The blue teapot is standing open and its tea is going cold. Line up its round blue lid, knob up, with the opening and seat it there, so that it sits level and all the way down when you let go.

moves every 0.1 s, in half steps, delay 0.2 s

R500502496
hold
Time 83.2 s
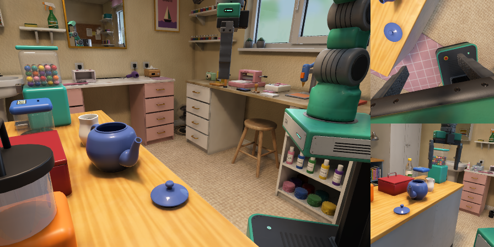C519 R523519394500600500519500598110e606441424

R496502498
hold
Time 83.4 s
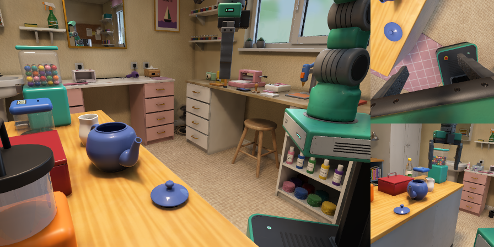C519 R523519393500600500519500598110e607441424

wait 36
R486516483500494504460
R472532464500490509460
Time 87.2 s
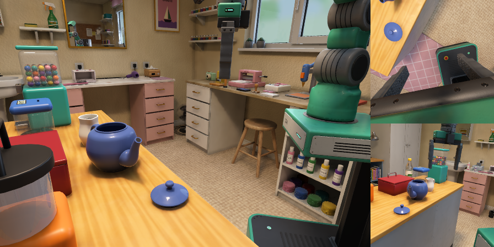C519 R523519393500600500519500598110e607441424

R459548445501486512460
R448556434501484512500
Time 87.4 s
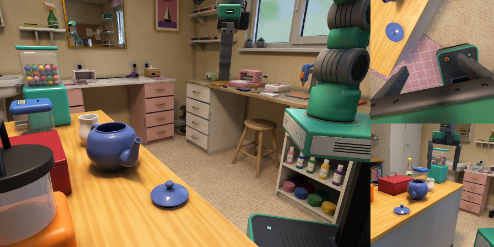C519 R522521391498600500516501599110e606442424

R443562427501482513500
R442566424500482515460
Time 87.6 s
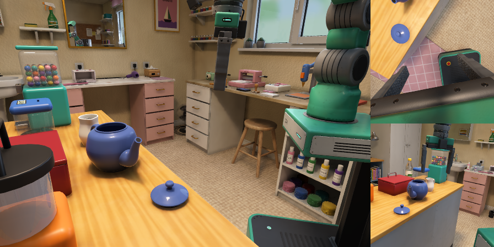C519 R518526385494600500511500599107e603443421

R443568425499482517460
R444570429497482516462
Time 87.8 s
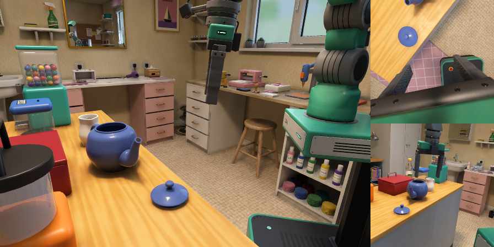C519 R512532378490599500504500600089e598445417

R447570442498482514500
R455568454500484515500
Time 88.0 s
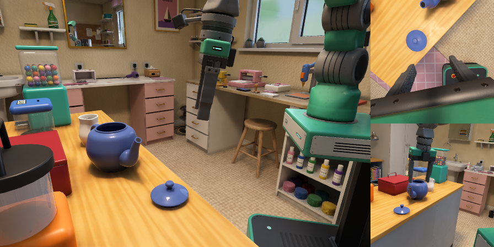C519 R506540370484599499498500600071e593449412

R464560467499486513500
R474546480498490510500
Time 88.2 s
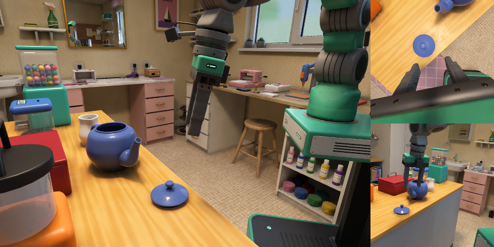C519 R501547365480598498491500600053e589452408

R484526491499494506500
R493510495
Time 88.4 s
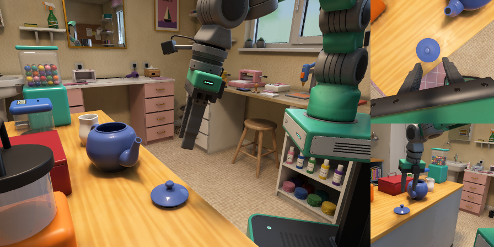C519 R498553362476597497487500599046e586455405

hold
hold
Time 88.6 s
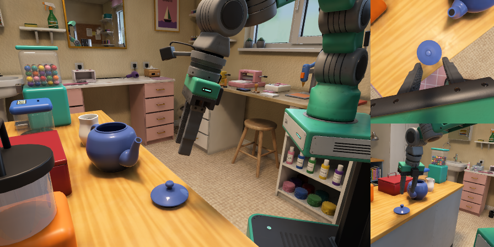C519 R497554361475597497485500599046e585456405

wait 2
R495504496
R493504495
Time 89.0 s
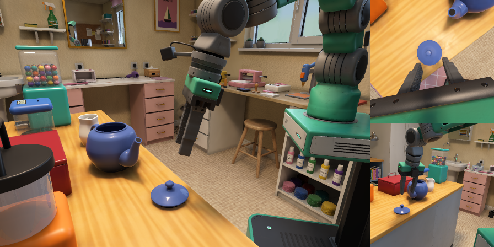C519 R497555361474597497485500599046e585456405

hold
hold
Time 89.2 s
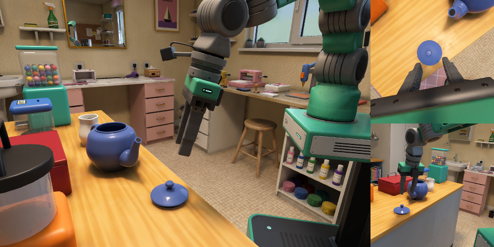C519 R497555361475597497485500599046e585456405

hold
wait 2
R490524489
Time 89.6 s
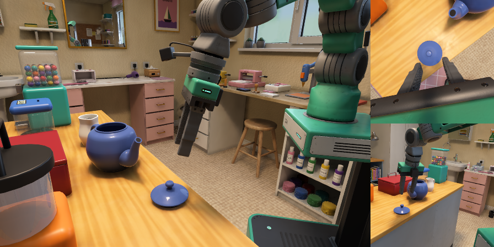C519 R497555361474597497485500599046e585457404

R479546482
R473566482500500500500
R473572486
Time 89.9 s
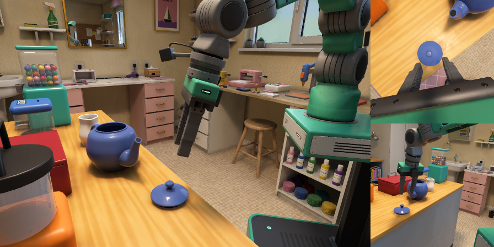C519 R496556360474597496485500599046e584457404

R478568490
R481558494
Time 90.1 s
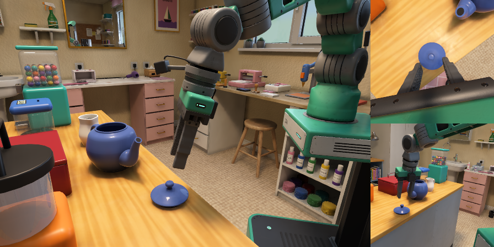C519 R494563359475597497485500599046e581461401

R485542495
R488530497
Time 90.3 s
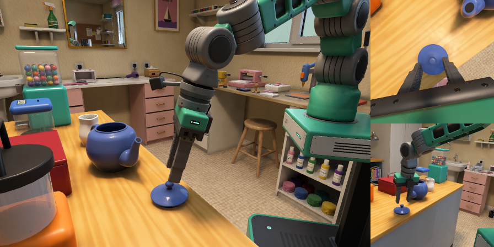C519 R492570358475597497485500599046e578465400

R493518497
hold
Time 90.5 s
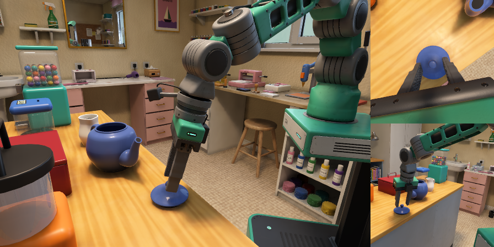C519 R491575358475597497485500599046e576468399

hold
hold
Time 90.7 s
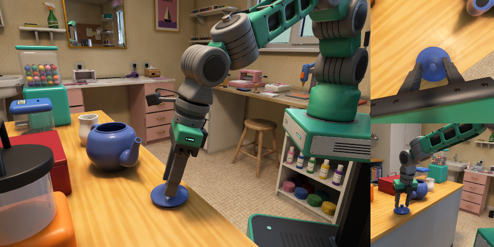C519 R490576357475597496485500599046e575469398

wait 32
R497504497500500500460
R497504497500500500460
R496502498500500500460
R496502498
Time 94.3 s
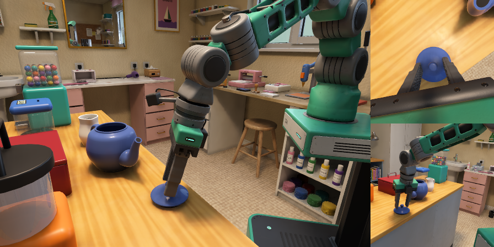C519 R490576357474597496485500599046e575469398

R496502498500500500463
R497504497
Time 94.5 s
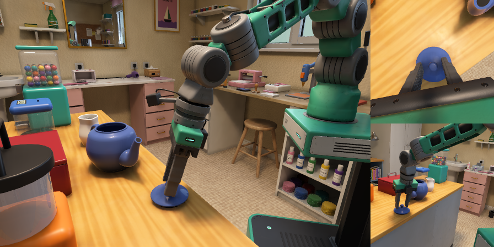C519 R490577357474597496485500599038e575469398

hold
hold
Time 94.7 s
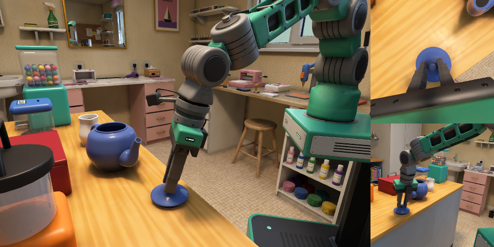C519 R490576358474597496485500599020e575469398

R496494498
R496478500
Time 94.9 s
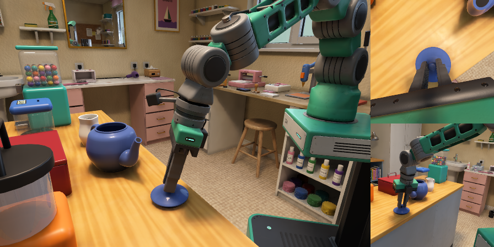C519 R490576357474597496485500599019e575469398

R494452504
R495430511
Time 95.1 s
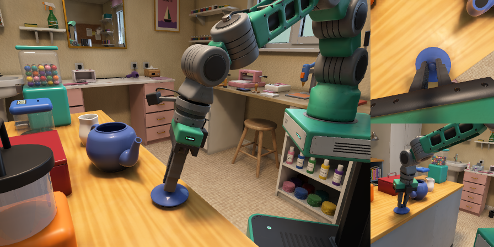C519 R490575358474597496485500599019e575468399

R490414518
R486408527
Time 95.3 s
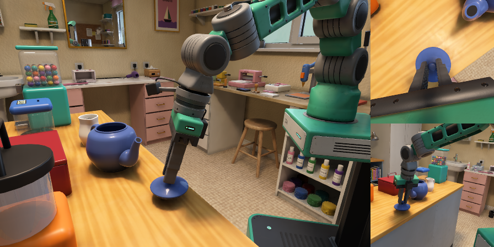C519 R490569358474596496485500599020e577466400

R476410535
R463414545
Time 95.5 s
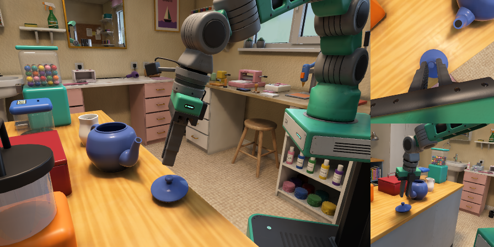C519 R489559361474596496485501599018e579462402

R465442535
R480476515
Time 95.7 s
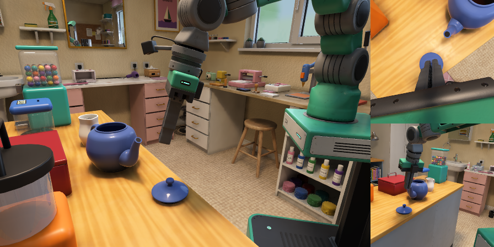C519 R486550365474596496485500599000e580459405

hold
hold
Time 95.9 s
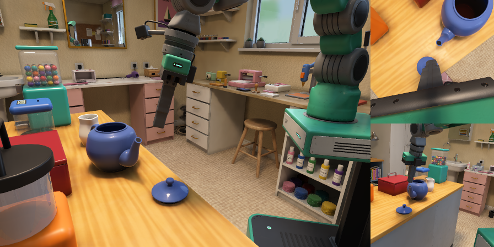C519 R483544369474596496485501599000e580458407

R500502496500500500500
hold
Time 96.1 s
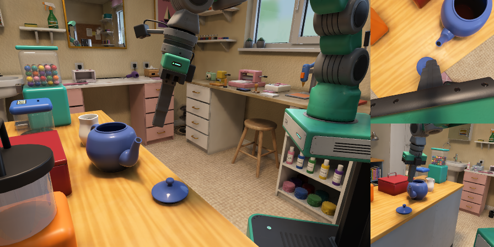C519 R483544369474597496485500599000e580458407

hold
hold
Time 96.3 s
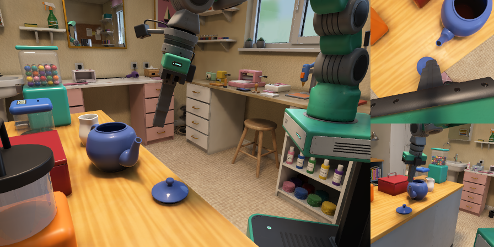C519 R484544369474597496485500599000e580458407

hold
R496502498
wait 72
R508514491500500500540
R523528482500500500540
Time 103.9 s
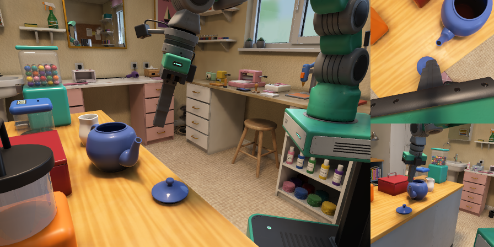C519 R484544369474597496485500599000e580458407

R537542475502500501540
R541552472501500503540
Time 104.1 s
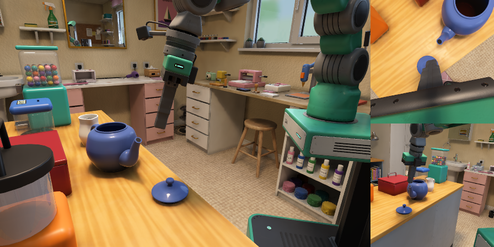C519 R485546368474597496485501599000e580458407

R534558473499500502540
R523560477500500500539
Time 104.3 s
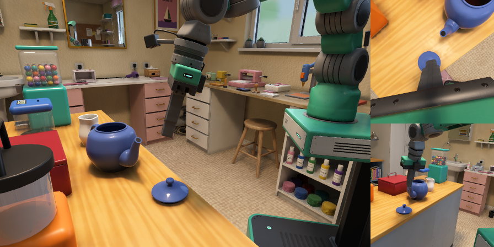C519 R490550365474596496485500599002e582457406

R509552484
R500542489
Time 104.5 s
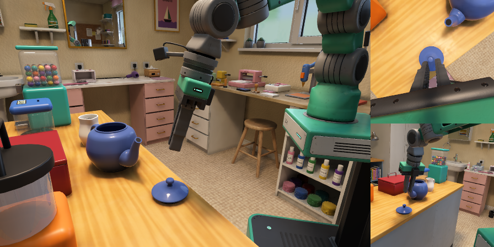C519 R493556363473596496485500599020e583457405

R496524494
hold
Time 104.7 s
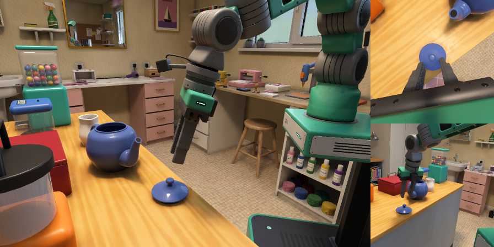C519 R494561361473596496485500599038e583459404

hold
hold
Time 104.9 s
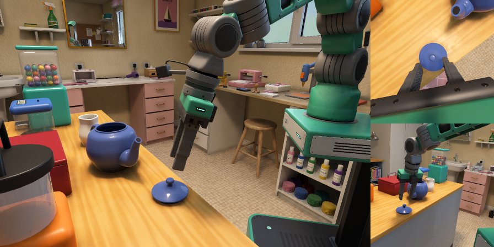C519 R494563361473596496485500599046e582460403

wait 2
R491522496
R485544495
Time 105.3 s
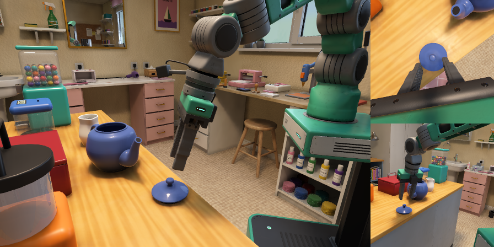C519 R494563361473596496485500599046e582460403

R482556496
R482552496
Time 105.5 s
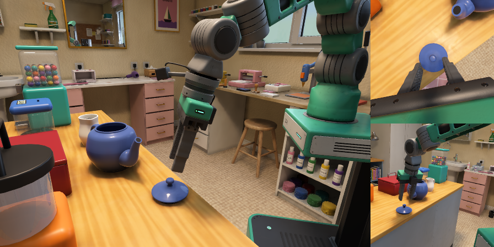C519 R493566361473596496485500599046e581460403

R486540496
R489532495
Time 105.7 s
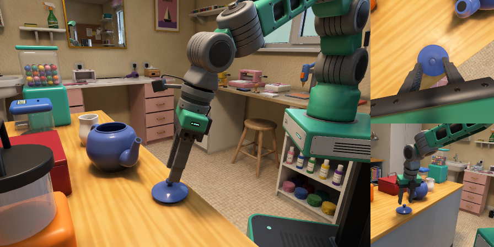C519 R492571361473596496485500599046e579463401

R493516497499500502500
hold
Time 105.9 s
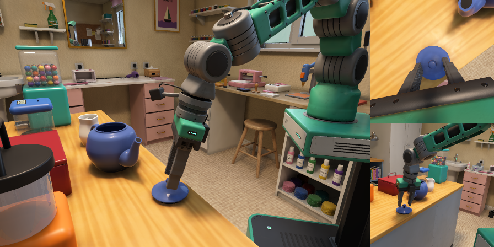C519 R491575361473596496485500599046e577466400

R497502497
hold
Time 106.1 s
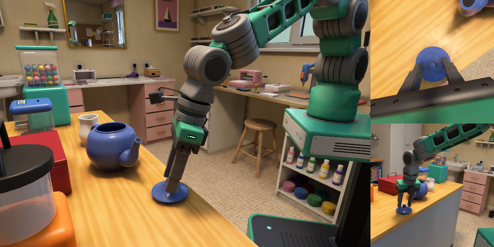C519 R490576361473596496485500599046e576467400

hold
hold
hold
